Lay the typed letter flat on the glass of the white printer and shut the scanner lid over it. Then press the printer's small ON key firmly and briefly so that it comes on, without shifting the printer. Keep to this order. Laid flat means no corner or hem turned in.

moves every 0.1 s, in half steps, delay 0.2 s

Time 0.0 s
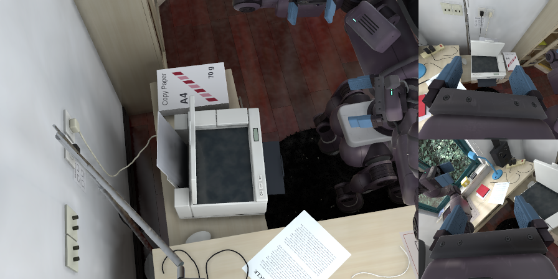C562 R551741463479533408414539534094e513788539 L569738395408536513513496599094e622784331

hold
R504494502e503488513 L503494500
R510478502500500503500e513464536 L510480502500500503500e510484502
R514460504e527442556 L515462503e522468504
R517446504498500504500e537432564 L517448504498500504500e534454505
R510442502e541432560 L510442502e539444508
R500448500e540440550 L502448499e538446507
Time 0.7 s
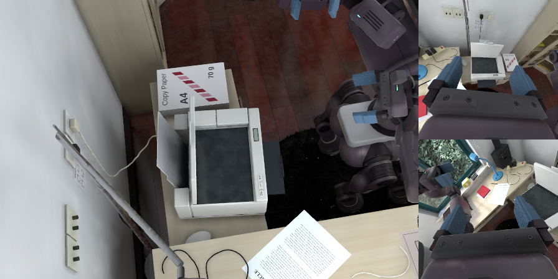C562 R554733464478532408413536533094e518777548 L572730396407534513513497599094e626777331

R497454500e538450541 L499454498e538450507
R500458500500500500500e536458535 L502458499e536454505
R500458500e536458532 L499458498e538452507
R496464501e536462529 L496464498e536456505
R494464500e536460529 L496464498e538452507
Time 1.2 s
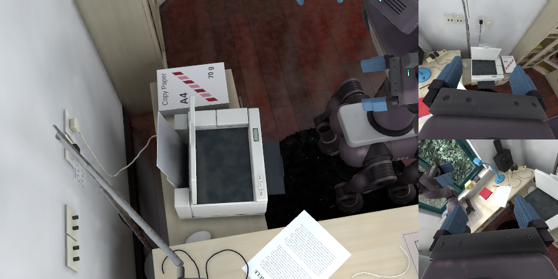C562 R555720464478532408413536533094e528763558 L572717396407534513513497599094e636763333

R493464498e535460528 L496464498e536452505
R494462500500500497500e534460524 L496464498e535450507
R492466499e532462522 L493466498502498499500e535448507
R490470498e532464522 L489470496e535448507
R489480496500500497500e531470523 L489478496500500497500e531456505
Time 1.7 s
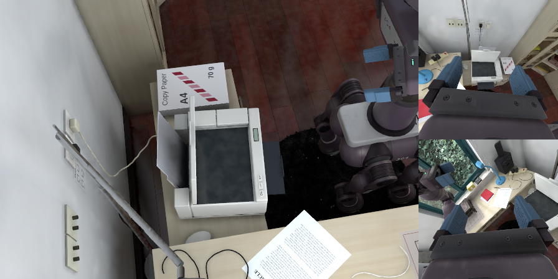C562 R554711464479533408413537533094e536755564 L571709395407535513513497599094e644753334

R490492498e519484518 L492492497500500497500
R492502499 L493502498
hold
hold
hold
